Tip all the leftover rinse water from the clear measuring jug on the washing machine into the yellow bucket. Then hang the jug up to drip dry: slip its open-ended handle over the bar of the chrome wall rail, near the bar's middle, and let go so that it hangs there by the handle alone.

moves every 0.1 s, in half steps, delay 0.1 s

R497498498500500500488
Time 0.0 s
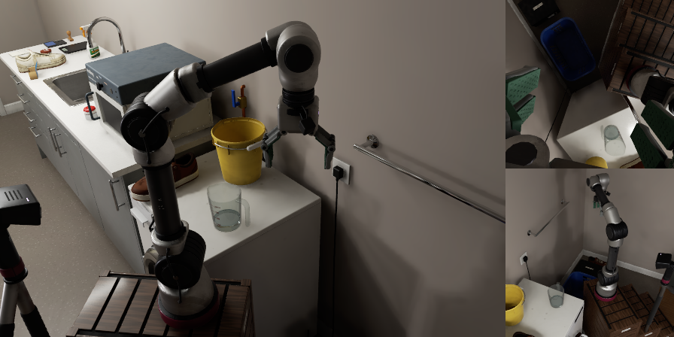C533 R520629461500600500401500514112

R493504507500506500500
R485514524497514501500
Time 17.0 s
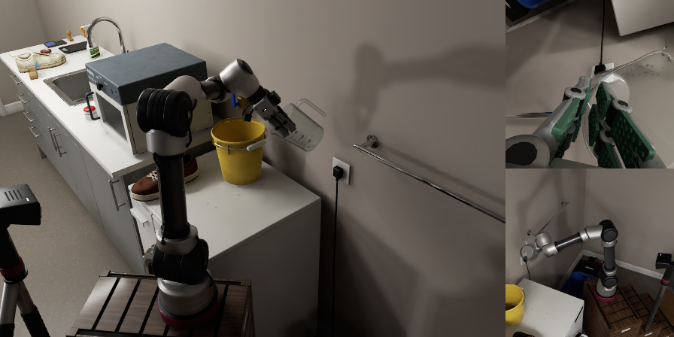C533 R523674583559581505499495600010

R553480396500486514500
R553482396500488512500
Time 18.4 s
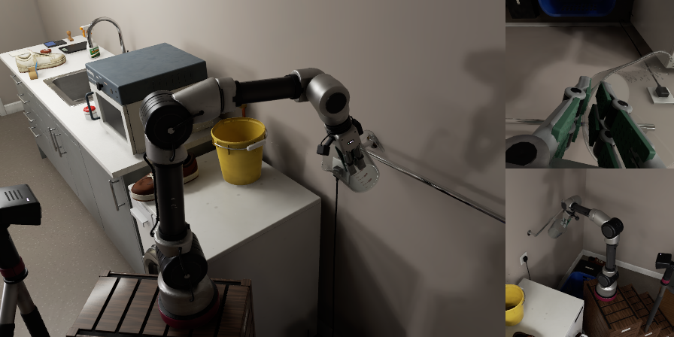C533 R562666514533592519465493593010

R567494403498482503500
R568496406498482503500
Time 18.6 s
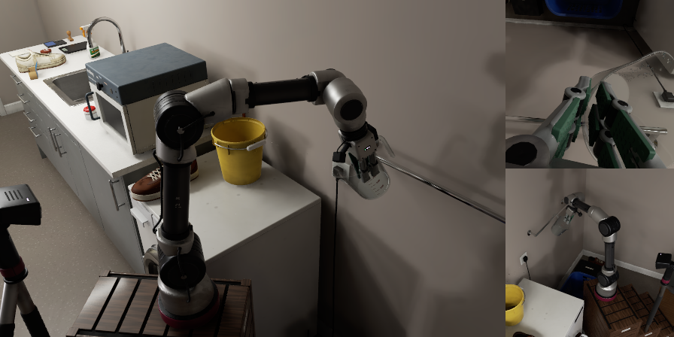C533 R571665501531593521457494590010

R566496409497482501500
R563496417497482501500
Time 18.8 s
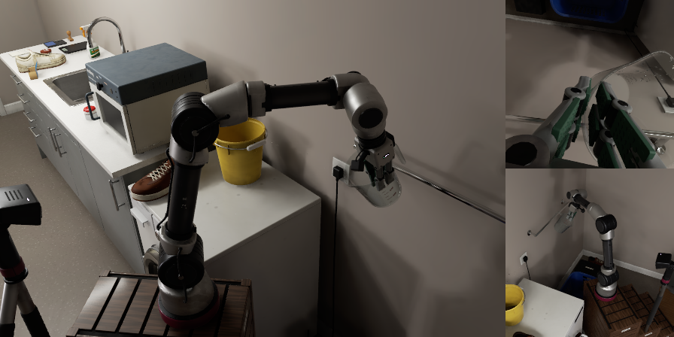C533 R578665492528593523451494587010

R560498425499482502500
R558502440500484500500
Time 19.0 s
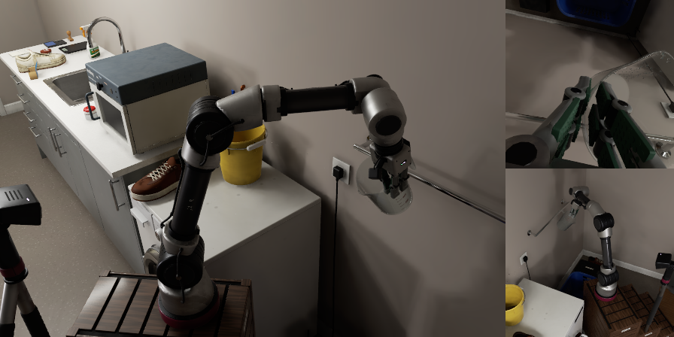C533 R585665484526594524445494583010

R555502455500486500500
R551504476500490500500
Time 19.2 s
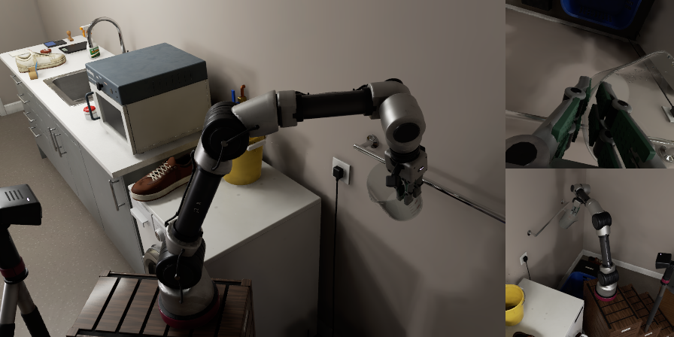C533 R591666478524594525440494580010

R547506490500494500500
R537506505501496498500
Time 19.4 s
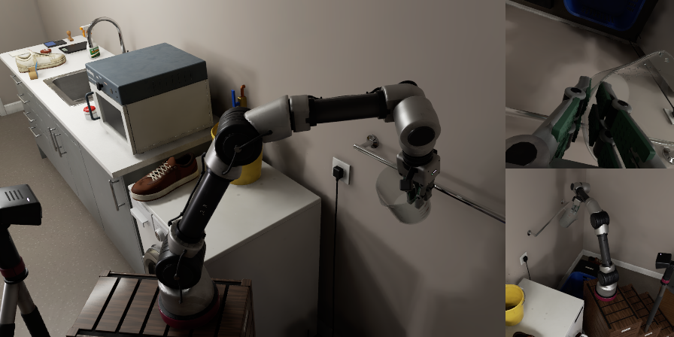C533 R596666476523594526438494578010

R528502511
R515500510
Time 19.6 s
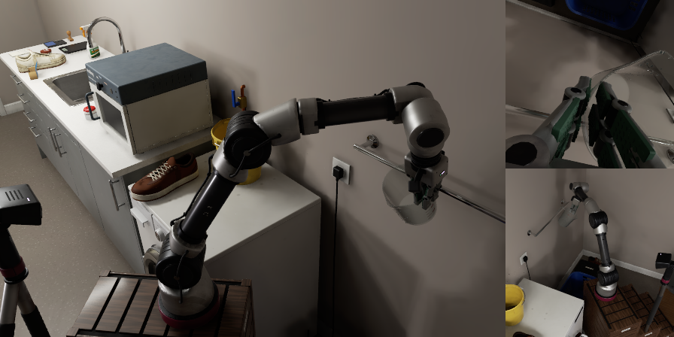C533 R600667477522594526437494577010

R503498502
hold
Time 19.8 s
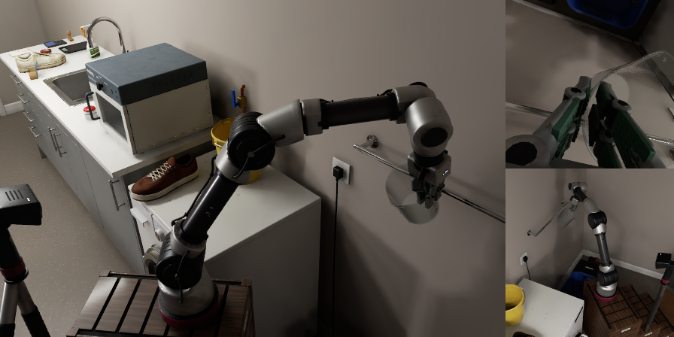C533 R602668478523594526437494577010

hold
hold
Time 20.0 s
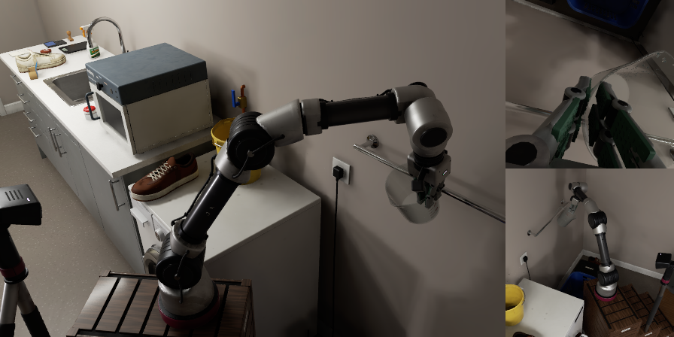C533 R602668478523594526437494577010

hold
hold
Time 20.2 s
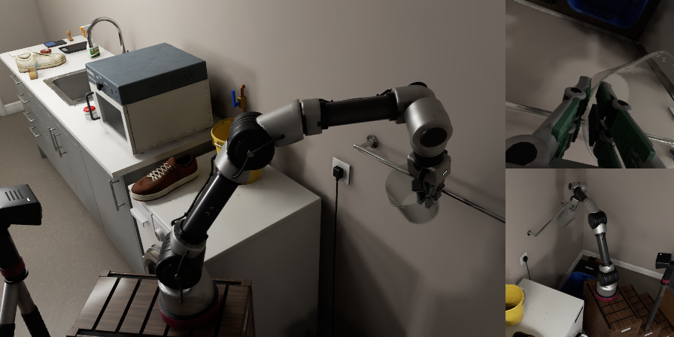C533 R602668478523594526437494577010

R495494497
hold
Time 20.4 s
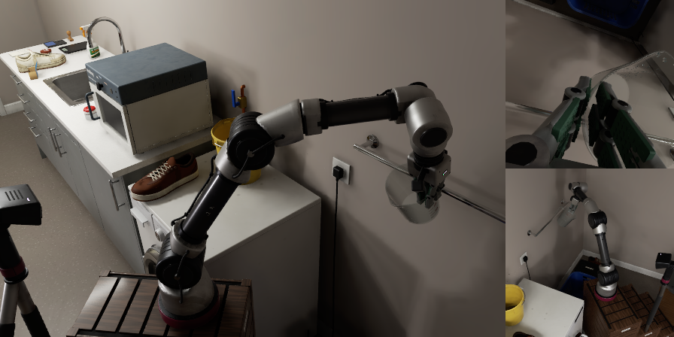C533 R602668478523594526437494577010

hold
hold
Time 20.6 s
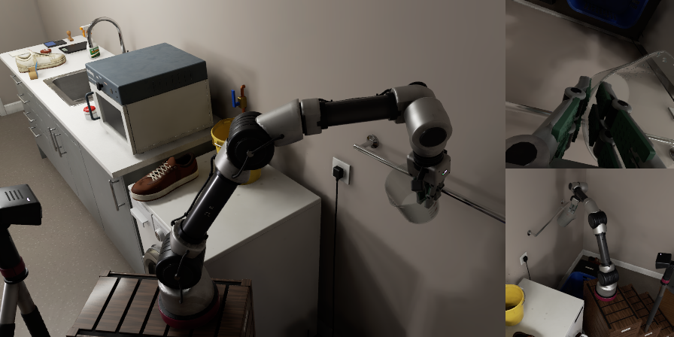C533 R602668478523594526437494577010

R507510504
R516524513
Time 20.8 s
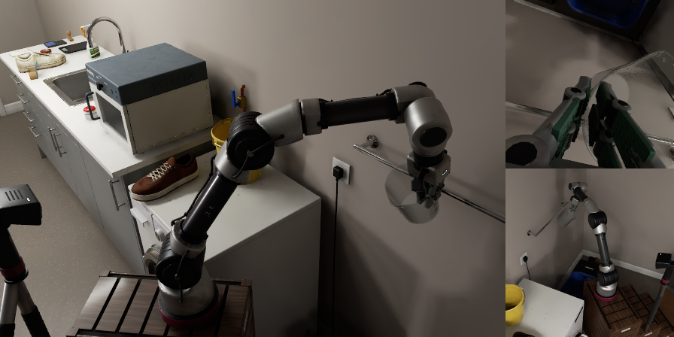C533 R602668478523594526437494577010

R521532516
R517528514499500502500
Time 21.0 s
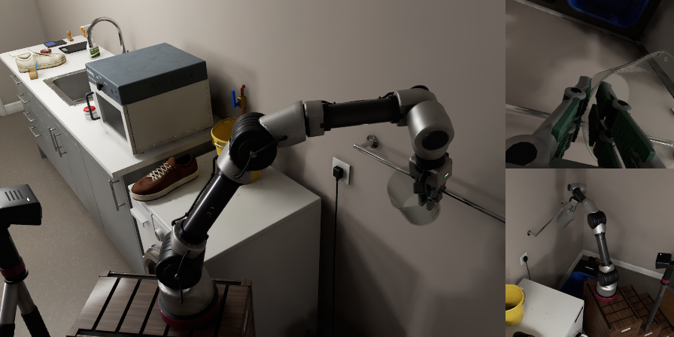C533 R604671480523594526437494577010

R516528513
R517528514498500503500
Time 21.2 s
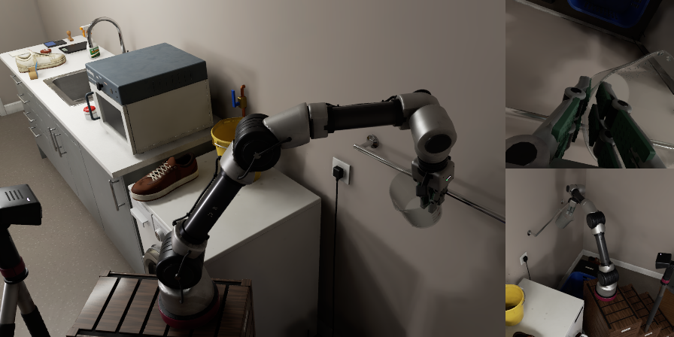C533 R606675481522594525437494577010

R517530514497500505500
R519534515495500508500
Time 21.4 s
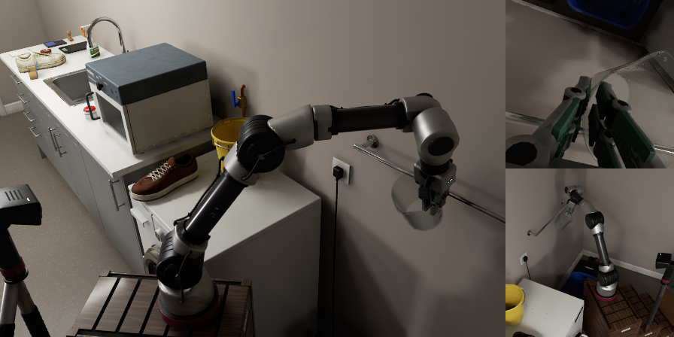C533 R608678483521595524437494577010

R517536514493500510500
R517538514492500512500
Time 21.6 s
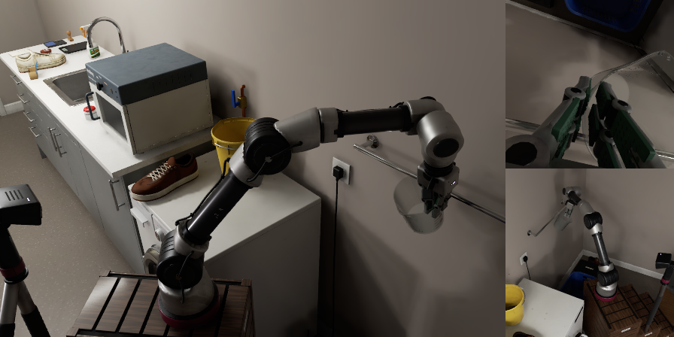C533 R611682484518596522437494578010

R514534511493500510500
R511528509496500507500
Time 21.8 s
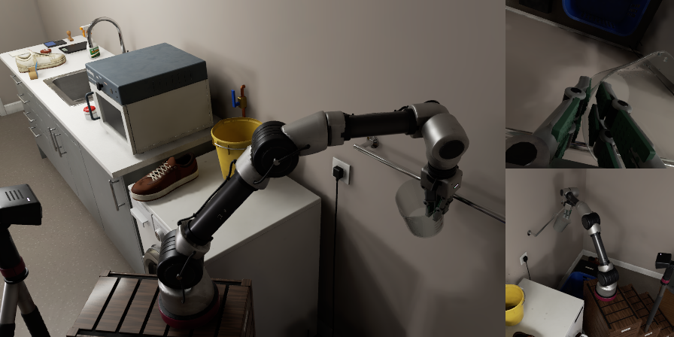C533 R613686486514597519438493578010

R504514505498498503500
hold
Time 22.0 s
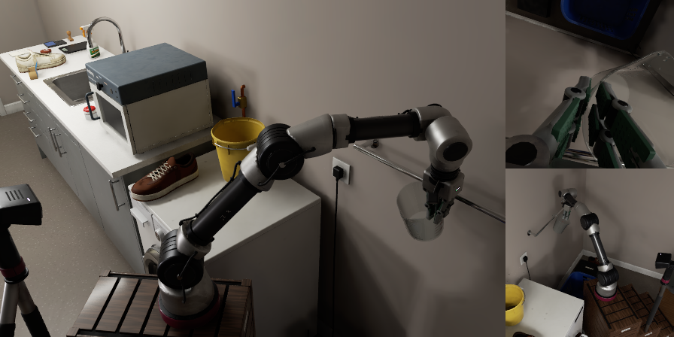C533 R614689487511598518438493578010

hold
hold
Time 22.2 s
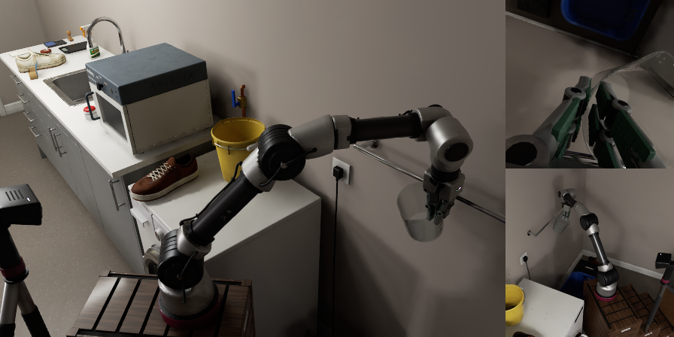C533 R614689487511598518437493578010

hold
R498496496
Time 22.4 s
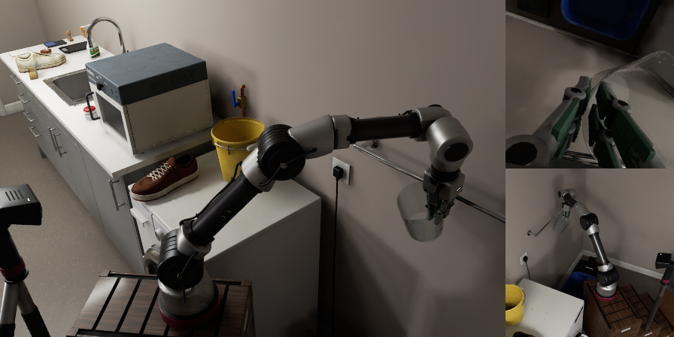C533 R614689487511598518438493578010

R498500496502500497500
R497504498503500495500
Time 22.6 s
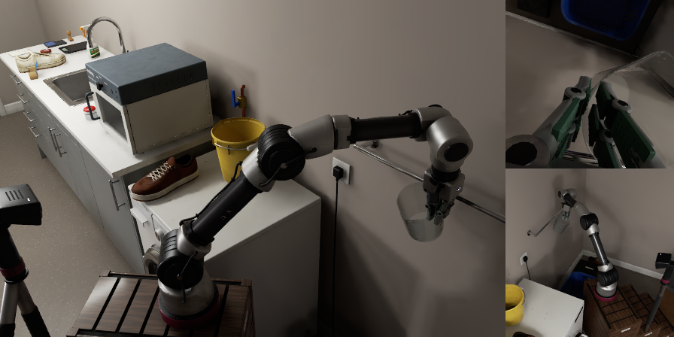C533 R614689487511598518437493578010

R497494498500500500500
R497492498500500500500
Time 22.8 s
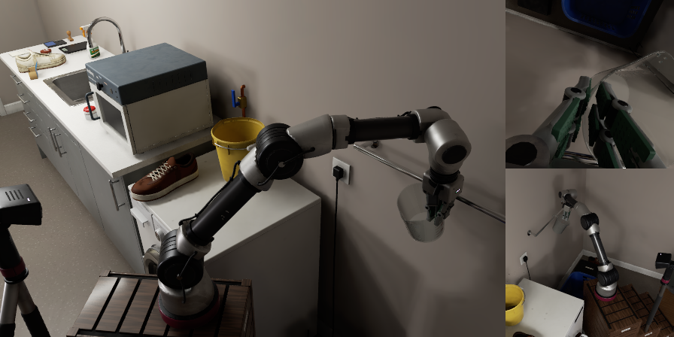C533 R614690487513597519438493578010

hold
hold
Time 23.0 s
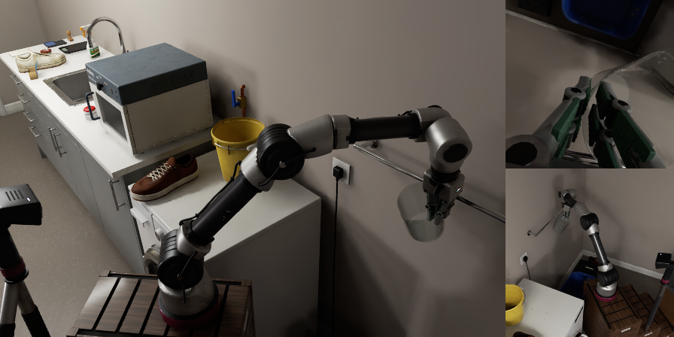C533 R614690487513597518438493578010

hold
hold
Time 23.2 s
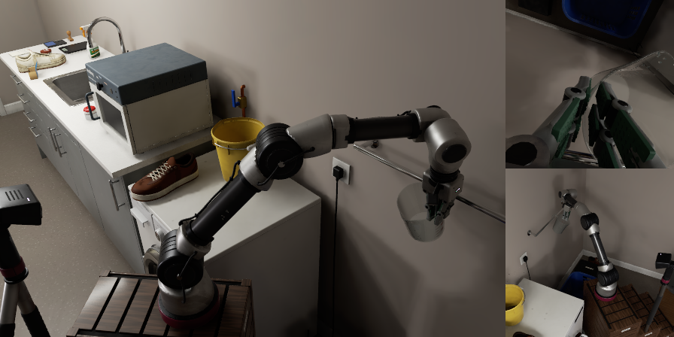C533 R614690487513597518438494578010

R497496498500500500530
R497496498501500498500
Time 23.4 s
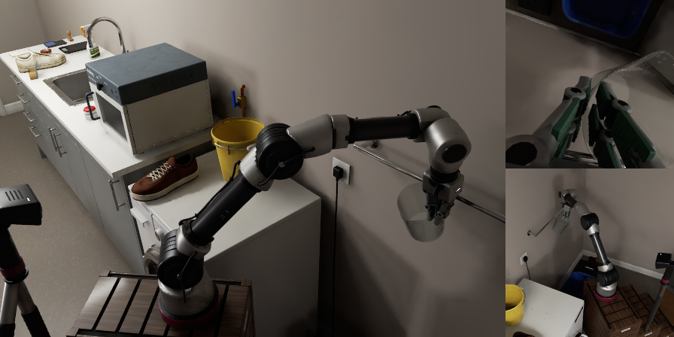C533 R614690487513597518438494578010

hold
hold
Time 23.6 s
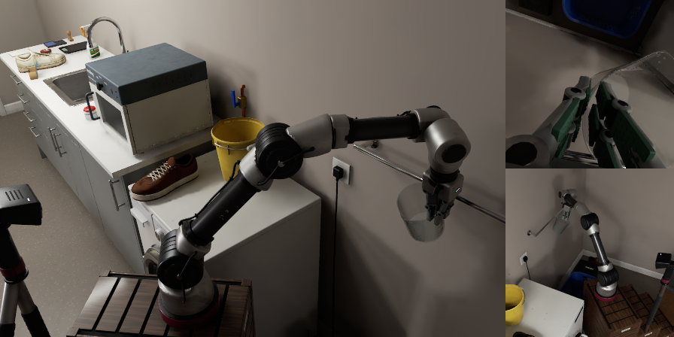C533 R614690487514597519438494578010

hold
R497496498
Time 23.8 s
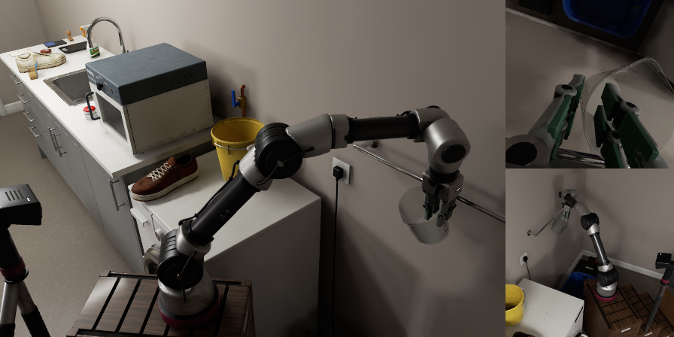C533 R614690487514597519438494578036

R497496498
R490478493
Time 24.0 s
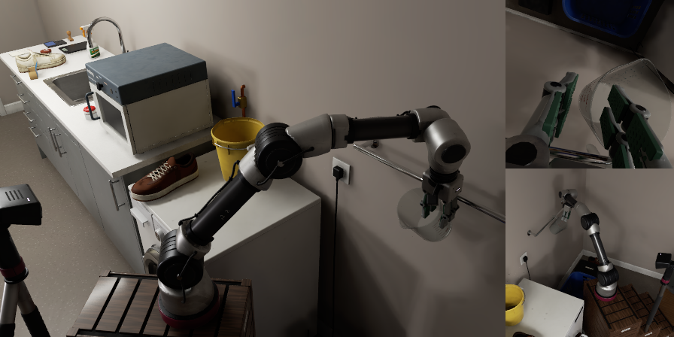C533 R614690487514597519438494578040

R481456485
R471442479
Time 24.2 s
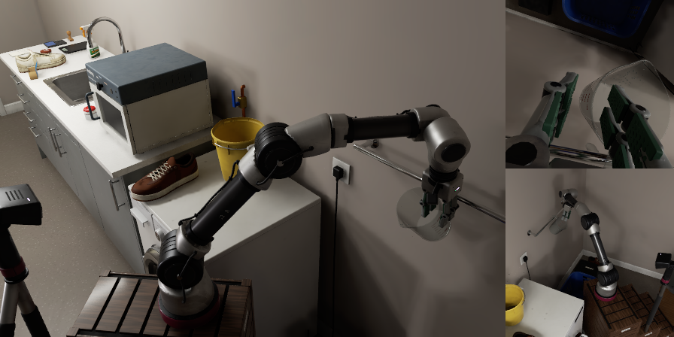C533 R613687486514597519438494578040

R466444476
R457454467
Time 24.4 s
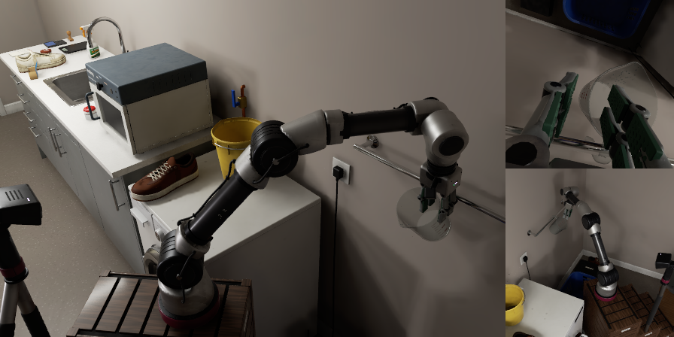C533 R610682484514597519438494578040

R446464458
R439474454
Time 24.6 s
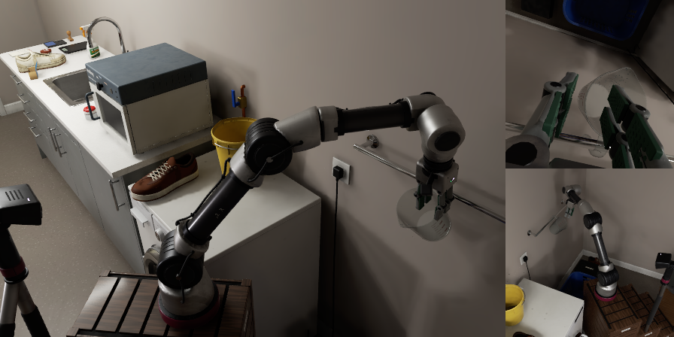C533 R606678481514597519438494578040

R441480455
R446484458
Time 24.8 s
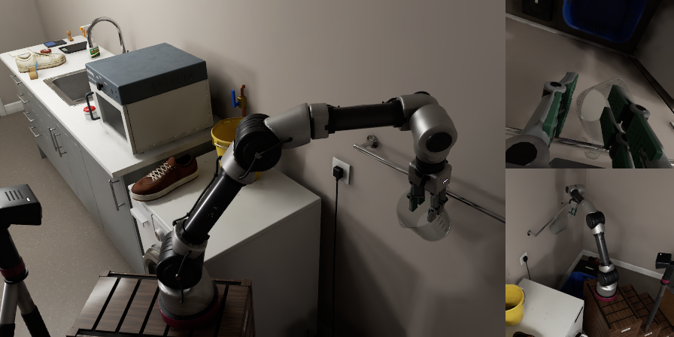C533 R600675476514597519438494578040

R452486464
R458488468
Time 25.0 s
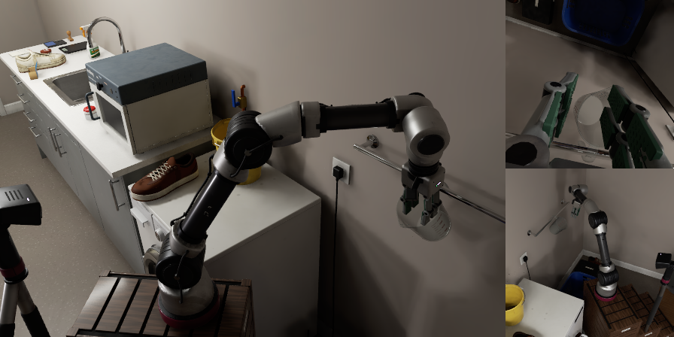C533 R595674473514597519438494578040

R467490474
R478492483
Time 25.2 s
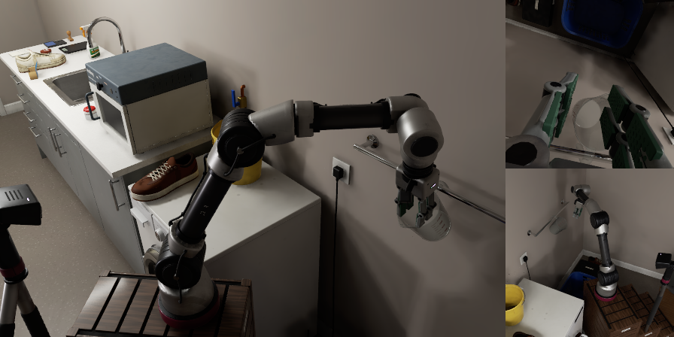C533 R592673470514597519438494578040

hold
hold
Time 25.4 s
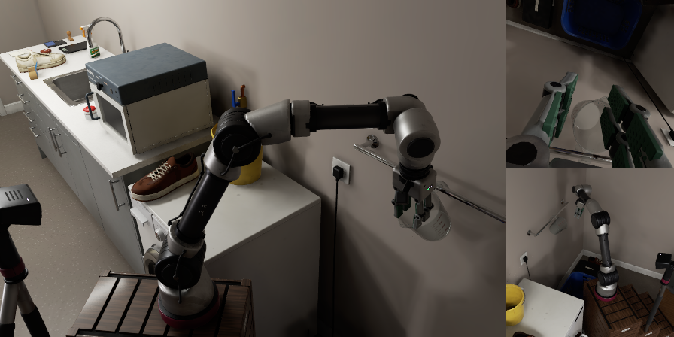C533 R589673469514597519438494578040

hold
hold
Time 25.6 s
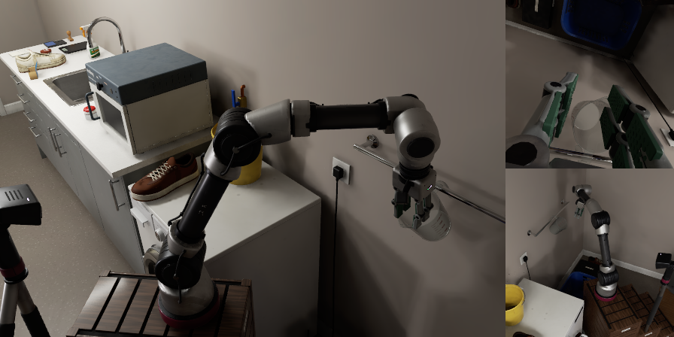C533 R589673468514597519438494578040

hold
hold
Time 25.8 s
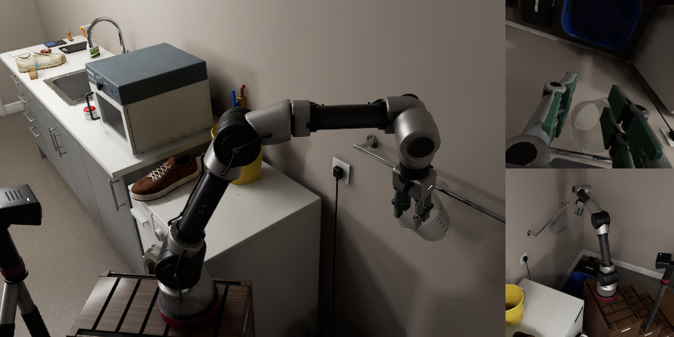C533 R589673468514597519438494578040

hold
hold
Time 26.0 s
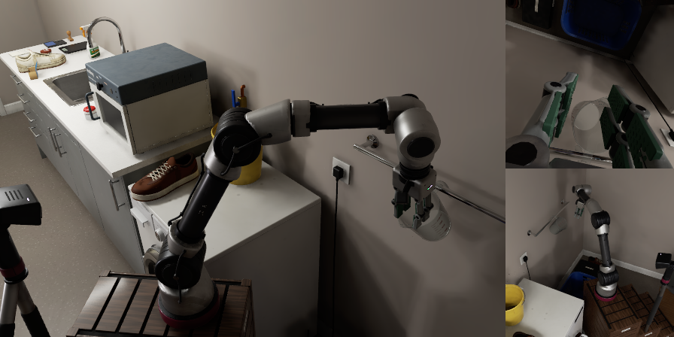C533 R589673468514597519438494578040

hold
hold
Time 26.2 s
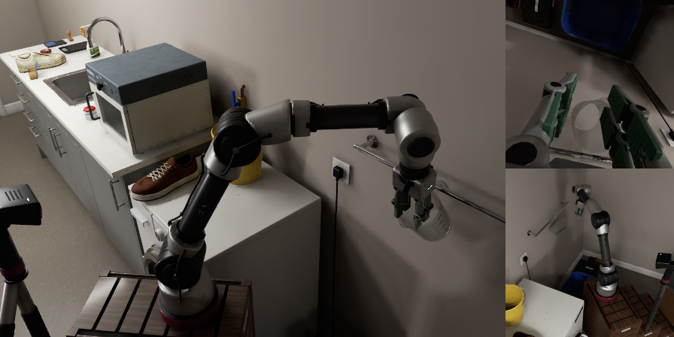C533 R589673468514597519438494578040

hold
hold
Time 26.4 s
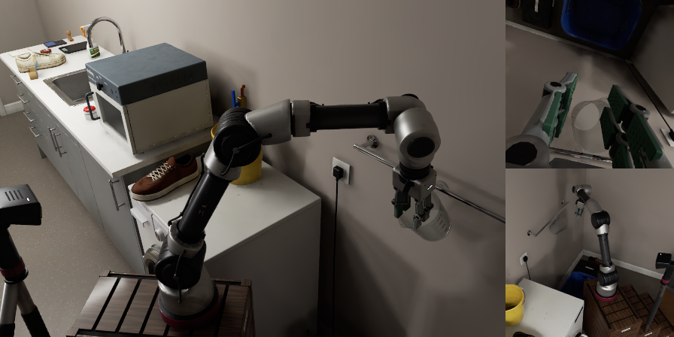C533 R589673468514597519438494578040

hold
hold
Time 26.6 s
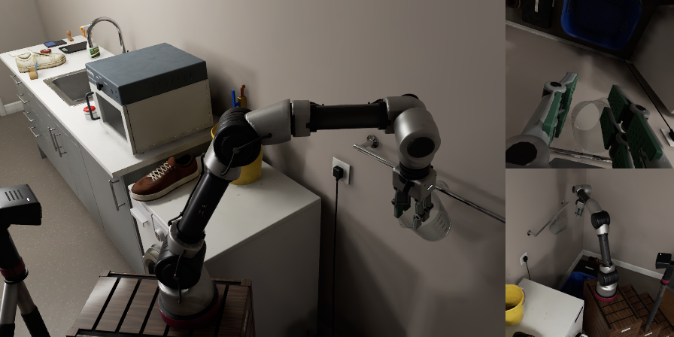C533 R589673468514597519438494578040

hold
hold
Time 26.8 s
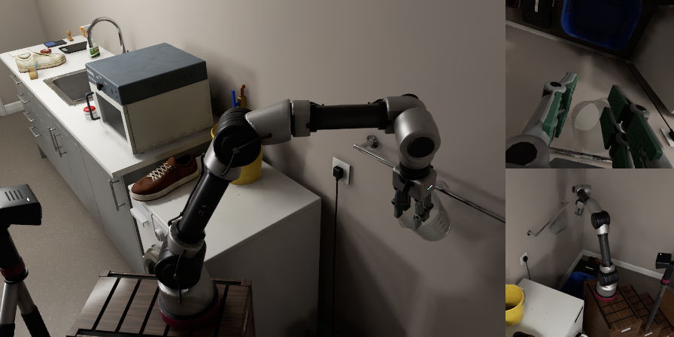C533 R589673468514597519438494578040

done
